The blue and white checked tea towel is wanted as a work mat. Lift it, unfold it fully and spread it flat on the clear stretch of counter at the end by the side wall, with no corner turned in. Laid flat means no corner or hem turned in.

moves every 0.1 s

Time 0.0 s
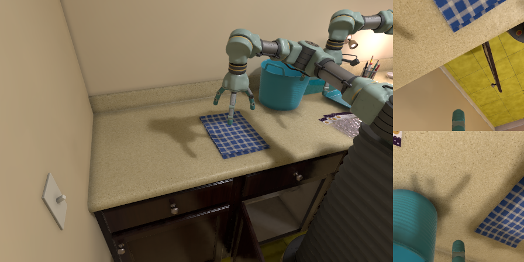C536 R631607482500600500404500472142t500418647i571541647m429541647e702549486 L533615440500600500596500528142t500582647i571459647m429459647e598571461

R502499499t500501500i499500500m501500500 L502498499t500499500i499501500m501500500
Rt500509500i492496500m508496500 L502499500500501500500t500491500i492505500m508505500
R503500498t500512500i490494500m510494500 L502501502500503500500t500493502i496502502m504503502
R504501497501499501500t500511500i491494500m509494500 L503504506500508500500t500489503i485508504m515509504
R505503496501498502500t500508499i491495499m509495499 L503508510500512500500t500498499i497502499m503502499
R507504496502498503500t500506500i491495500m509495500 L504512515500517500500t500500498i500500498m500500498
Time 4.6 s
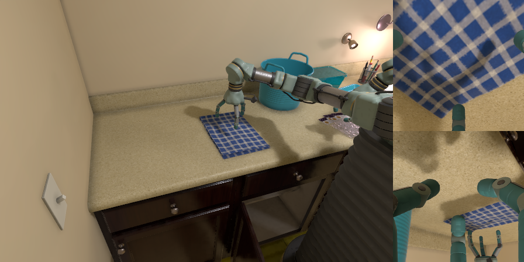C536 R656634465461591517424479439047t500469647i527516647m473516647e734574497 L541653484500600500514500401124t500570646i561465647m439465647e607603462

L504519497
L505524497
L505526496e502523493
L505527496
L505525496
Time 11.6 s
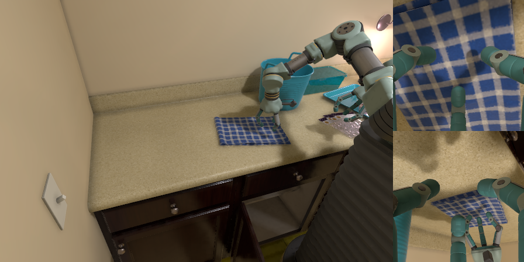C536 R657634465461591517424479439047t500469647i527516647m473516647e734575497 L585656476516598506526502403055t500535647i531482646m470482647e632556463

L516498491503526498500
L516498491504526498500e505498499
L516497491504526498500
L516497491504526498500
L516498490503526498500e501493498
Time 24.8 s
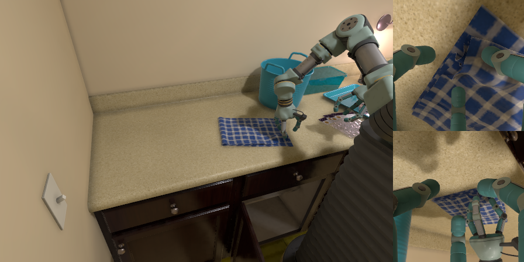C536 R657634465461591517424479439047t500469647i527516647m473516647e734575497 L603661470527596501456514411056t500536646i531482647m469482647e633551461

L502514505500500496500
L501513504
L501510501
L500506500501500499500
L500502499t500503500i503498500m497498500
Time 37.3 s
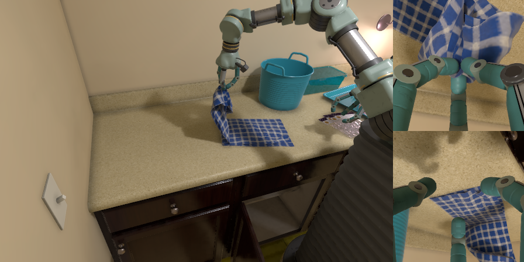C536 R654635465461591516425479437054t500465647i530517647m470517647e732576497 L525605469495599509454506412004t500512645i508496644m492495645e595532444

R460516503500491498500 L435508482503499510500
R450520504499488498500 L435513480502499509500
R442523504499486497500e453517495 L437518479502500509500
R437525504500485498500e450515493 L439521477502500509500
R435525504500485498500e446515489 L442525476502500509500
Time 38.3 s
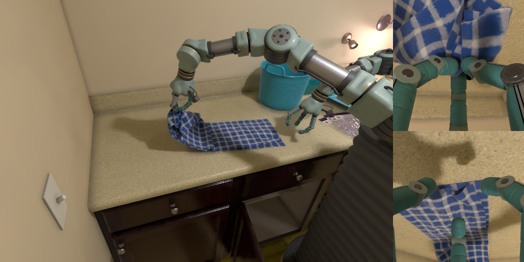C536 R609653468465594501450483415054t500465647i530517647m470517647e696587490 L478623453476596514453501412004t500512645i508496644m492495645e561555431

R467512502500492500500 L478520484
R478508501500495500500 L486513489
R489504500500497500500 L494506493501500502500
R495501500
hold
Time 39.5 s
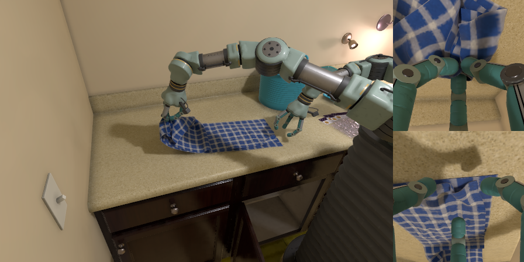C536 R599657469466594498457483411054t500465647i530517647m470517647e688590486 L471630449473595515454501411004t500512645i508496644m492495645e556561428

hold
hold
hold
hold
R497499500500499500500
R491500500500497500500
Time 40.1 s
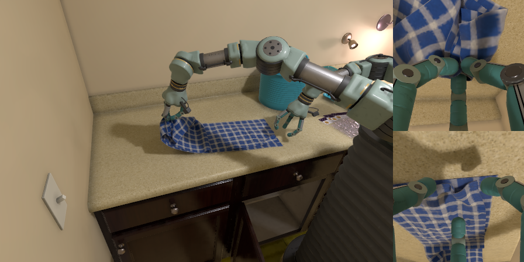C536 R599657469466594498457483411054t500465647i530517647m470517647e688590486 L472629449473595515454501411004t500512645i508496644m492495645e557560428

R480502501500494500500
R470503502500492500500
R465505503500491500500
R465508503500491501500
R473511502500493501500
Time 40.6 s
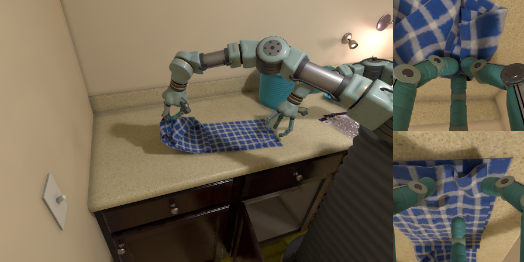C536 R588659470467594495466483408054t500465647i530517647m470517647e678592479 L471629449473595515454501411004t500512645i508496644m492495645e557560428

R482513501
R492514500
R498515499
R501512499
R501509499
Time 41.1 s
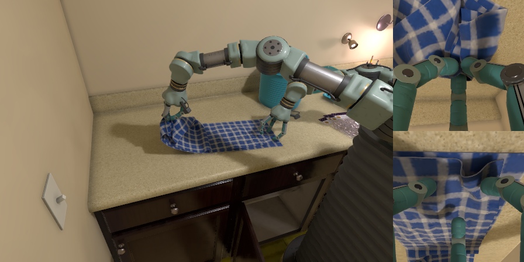C536 R583665471466594494469483406054t500465647i530517647m470517647e673597475 L472629449473595515454501411004t500512645i508496644m492495645e557560428

hold
hold
hold
R502501499500499500500
hold
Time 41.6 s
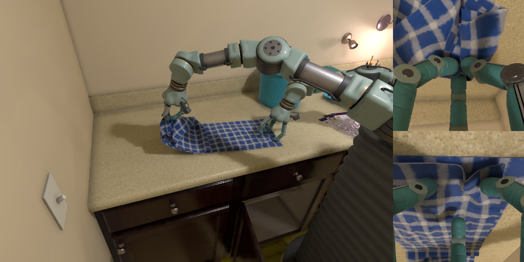C536 R583666471466594494470483406054t500466646i530518646m470517647e673598474 L472629449473595515454501411004t500512645i508496644m492495645e557560428

hold
hold
R502500499t500502500i498498500m502499500
R502500500t500503499i496497499m505498499
R503500500t500507499i492495498m509495498
Rt500509497i489493496m512493496
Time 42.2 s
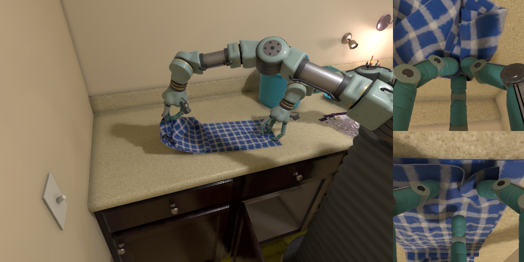C536 R583666471466594494470483406042t500470646i525515645m475514645e673598474 L471630449473595515454501411004t500512645i508496644m492495645e557560428

R504499500t500508498
R504499501t500507499i492495498m508495498
hold
R504499501t500501501i499499501m500500501
R503499501t500497503i505502504m496502504
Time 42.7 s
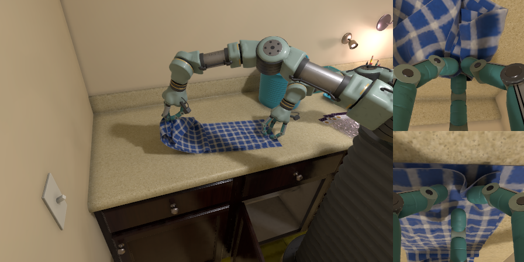C536 R584667472466594493470483406024t500478645i516510643m484509643e674598475 L472629449473595515454501411004t500512645i508496644m492495645e557560428

R503499501t500500503i502501504m498501504
R503499501
R504500501t500503501i497499501m503498501
R504501501t500505500i496497500m504498500
R504501501t500504499i496497498m505497498
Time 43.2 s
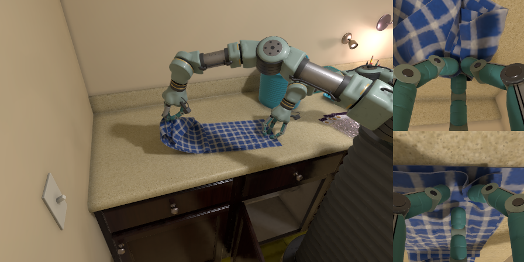C536 R585667472466594494470483406021t500482646i516510647m484509647e674598475 L472629449473595515454501411004t500512645i508496644m492495645e557560428

Rt500507497i492494496m509495495
R503501500t500508496i489493494m512493494
R503500499i491494496
Rm505497498
R503499499m504498498
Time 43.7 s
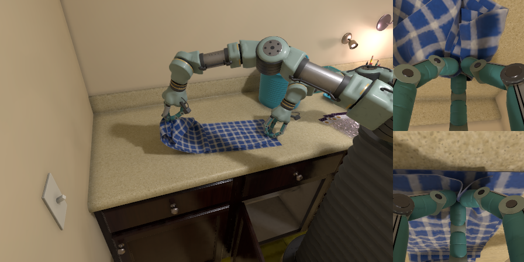C536 R585667473466594493470483406004t500489643i508505643m492504643e675598476 L471629449473595515454501411004t500512645i508496644m492495645e557560428

Rt500503499
hold
hold
Rm505498498
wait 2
Rt500503499i496496498
hold
R502498499
R502496499t500504499i495496497
R502494499
R502491499m505498497
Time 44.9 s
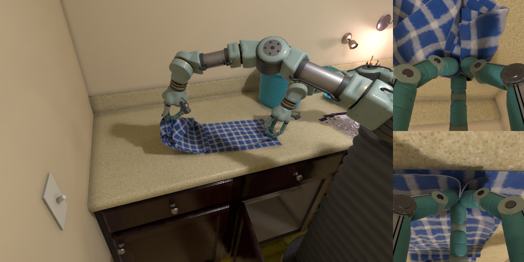C536 R585666473466594493470483406001t500490644i507506643m495503643e675598476 L471629449473595515454501411004t500512645i508496644m492495645e557560428

R502484499m504498498
R502477499t500503499
R502469499
R502466499
R502468499i495496497
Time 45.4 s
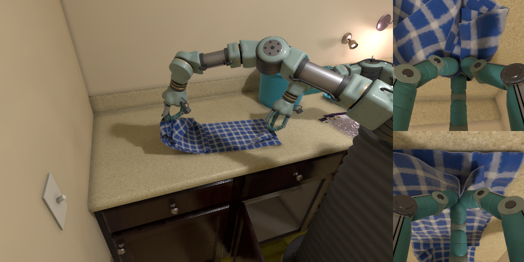C536 R585657473466594494470483406000t500490644i507506643m495503642e676592478 L471629449473595515454501411004t500512645i508496644m492495645e557560428

R502475499t500504498
R502484499
hold
hold
hold
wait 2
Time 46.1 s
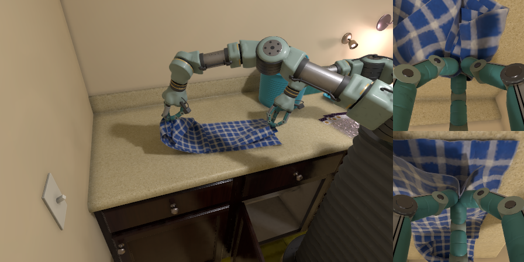C536 R585652473466594493470483406000t500490644i507506643m495503642e676588478 L471629449473595515454501411004t500512645i508496644m492495645e557560428

hold
R504496499t500506497i492494495m506497496
R506492500t500512493i484489489m514492490
R510486501500500501500t500516491i480487485m518490486
R515481503t500517490i479487484
R520474504500500502500m519489485
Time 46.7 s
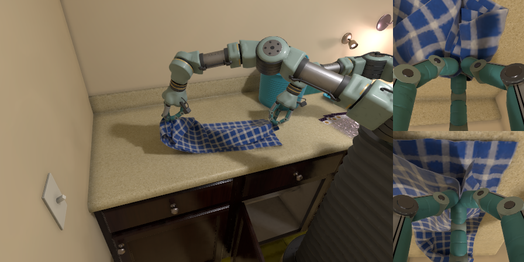C536 R588648474466594494470483406000t500491644i507506643m496503642e678586480 L471629449473595515454501411004t500512645i508496644m492495645e557560428

R525468506500500502500
R529462506499500503500i479486484
R531459507499500503500
R531459506499500503500
R530460506
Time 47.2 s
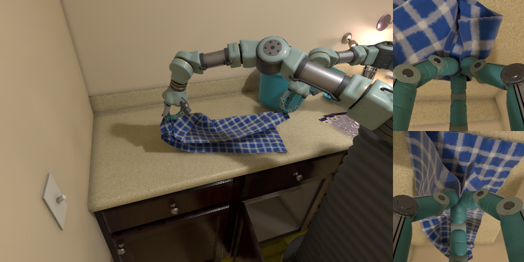C536 R599634476462592493471481406000t500491644i506506644m496503643e690578487 L472629449473595515454501411004t500512645i508496644m492495645e557560428

R526465505499500502500
R522471504
R517478503
R513484501500500501500
hold
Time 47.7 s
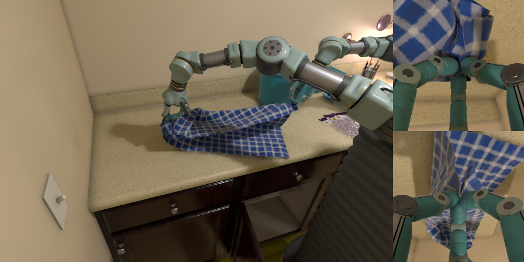C536 R606625478460592492471480407000t500491644i506506644m496503643e699572491 L472629449473595515454501411004t500512645i508496644m492495645e557560428

hold
hold
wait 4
Lt500495498i495502498m506503497
L502498498t500496498i496501498m505503497
L501498497t500496499i497501499m504503498
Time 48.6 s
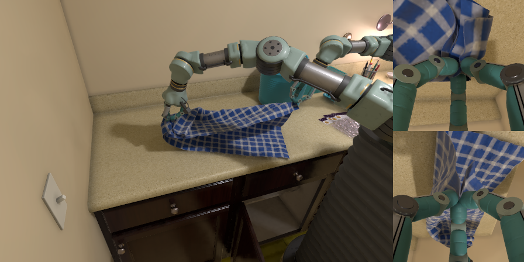C536 R606624478460591492471480407000t500491644i506506644m496503643e700572491 L472629449473595515454501411005t500512645i509496644m492495645e557560428

L500497496t500497499m504502498
L497496493
L495495491500500501500
L492494489i497501499
L491494488m503502498
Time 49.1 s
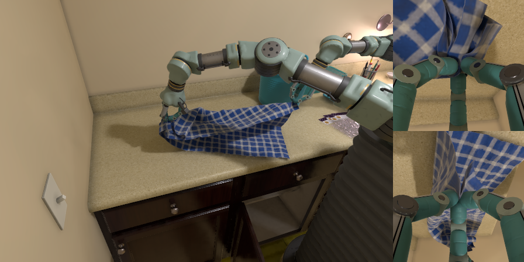C536 R606624478460591492471480407000t500491644i506506644m496503643e700572491 L469629447473595515454501411005t500512646i509495645m492495645e555561426

L490494487501500501500
L490494487501500502500
L491494487i498501499
R502498500 L491493487501500502500
L491493487
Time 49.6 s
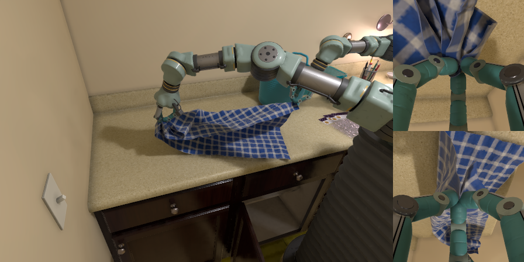C536 R606624478460591492471480406000t500491644i506506644m496503643e700572491 L465627442471594516454501411005t500511646i509495645m491495645e552563421

L491494487m503502499
L491494487501500502500
L491494487
L491494488
L492494488501500501500
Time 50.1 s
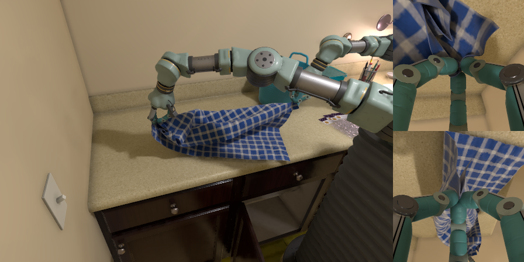C536 R606624478460591492471480407000t500491644i506506644m496503643e700572491 L460625438470594517454501411005t500511645i509495645m491495646e548565415

L494495490
L497496492
hold
L503497497500500501500
R502499499
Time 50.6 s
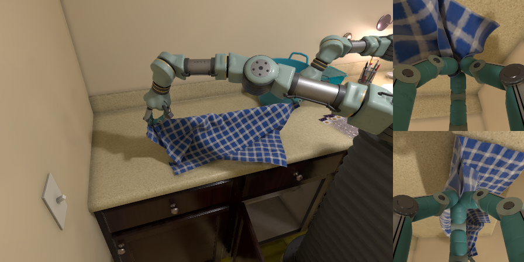C536 R606624478460591493471480407000t500491644i506506644m496502643e700572491 L457625436469594517454501411005t500511645i509495645m491495646e545568410

hold
hold
hold
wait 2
L505499498
L506499498
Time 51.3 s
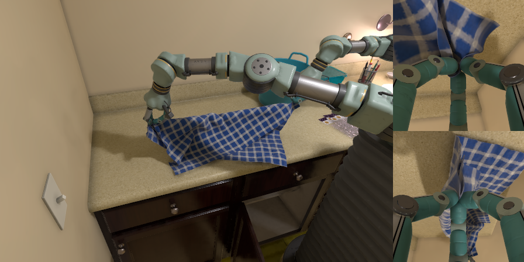C536 R606624478460591492471480407000t500491644i506506644m496502643e700572491 L457624436469593517454501411005t500511645i509495645m491495646e545567411

hold
hold
hold
hold
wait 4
L505497502501499501500t500496498i496502498m505503497
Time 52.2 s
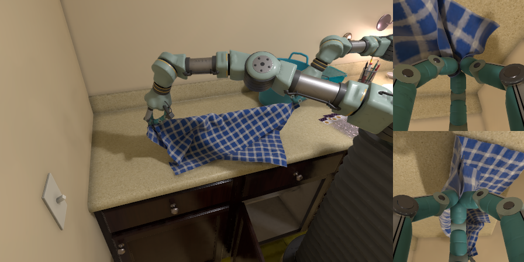C536 R606624478460591492471480407000t500491644i506506644m496502643e700572491 L457625436469593517454501411005t500511645i509495645m491495646e546566412

L506496507503498502500t500494497i493504496m508505495
L509493516506496504500t500493497i492504496m509505495e511486518
L511490525509494505500
L514487535513492508500
L516486542515491509500m509506495
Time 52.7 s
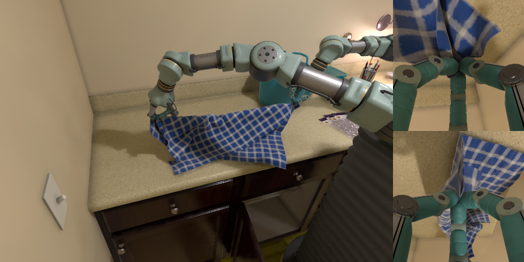C536 R606624478460591492471480407000t500491644i506506644m496502643e700572491 L459623443463590523459506409004t500511645i508496645m492495645e551560419

L516490547516489511500
L514497548516489511500
L512508548516489510500
L509519545516490510500
L507530542514490509500i492504496
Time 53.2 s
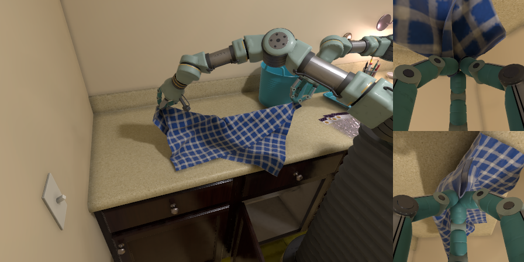C536 R606624478460591492471480407000t500491644i506506644m496502643e700572491 L463623462447577535470521407004t500511646i508496645m492495645e562556432

L505538538513491508500
L504545535511492507500e507549523
L503549530510493506500t500493497e507560522
L503551525508495505500e507567519
Re497502499 L503552519507496504500e504564511
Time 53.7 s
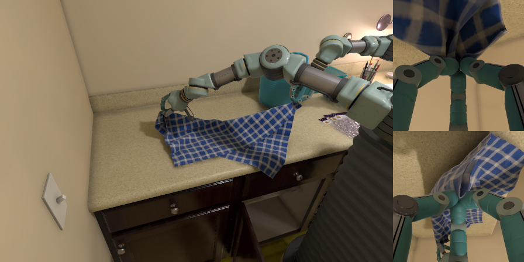C536 R606624478460591493471480407000t500491644i506506644m496502643e700572491 L463640477436566539477533408003t500510646i508496645m492495645e565572441

L504547514505497503500e502558505
L504541509504498502500e501550500
L503529505503499502500
L504521503
L503511501
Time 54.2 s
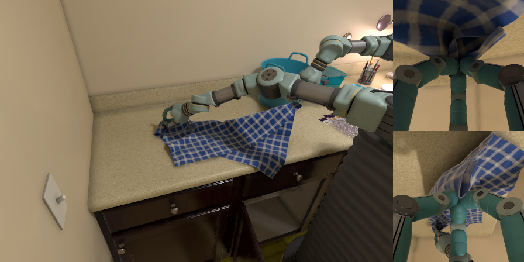C536 R606624478460591493471480406000t500491644i506506644m496502643e700572491 L463656481433562541479537409003t500510646i508496645m492495645e566590443

hold
hold
hold
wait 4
L502497497
hold
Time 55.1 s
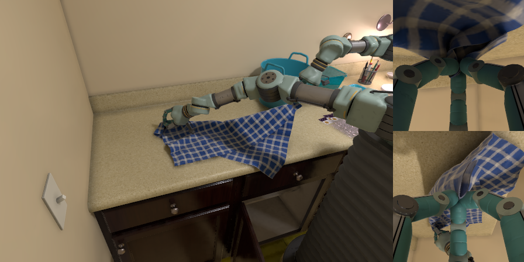C536 R606624478460591492471480407000t500491644i506506644m496502643e700572491 L463657482433562541478537410003t500510646i508496645m492495645e566592442

hold
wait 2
Lt500496497i495502497m507504496
Lt500507500i506496500m495497499
Lt500520501i518489502m483490501
Lt500524501i522487502m478488501
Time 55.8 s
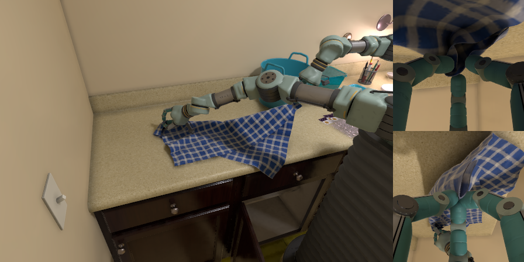C536 R606624478460591492471480407000t500491644i506506644m496502643e700572491 L463657482433562541478537410024t500522646i517491645m484491645e566592442

Lt500518501m481489502
Lm490494501
hold
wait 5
L503497498
L503495498
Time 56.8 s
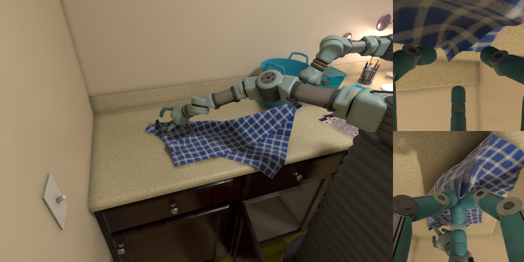C536 R606624478460591492471480407000t500491644i506506644m496502643e700572491 L463657482433562541478537410054t500535647i530483646m470483647e566592442

L503491498
L503487498
L503483498
L503478498500499500500
L504476496500498499500
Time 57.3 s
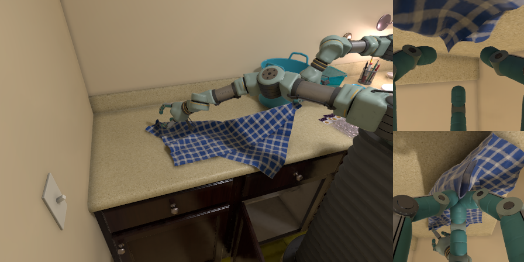C536 R606624478460591492471480407000t500491644i506506644m496502643e700572491 L463652482433562541479537410054t500535647i530483646m470483647e567588443

L506477492500496498500
L507481486500494496500
L509486480500490494500
L510492473500487492500
L512498468499483490500e506483503
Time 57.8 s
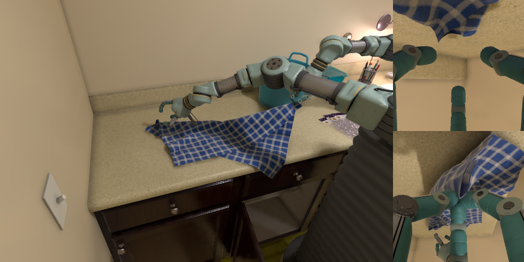C536 R606624478460591492471480407000t500491644i506506644m496502643e700572491 L465647475433567533492538408054t500535647i530483646m470483647e569580445

L513503463499481489500
L514506461499480488500
L515508458499479487500
L515507458499478487500
L514507458499478487500
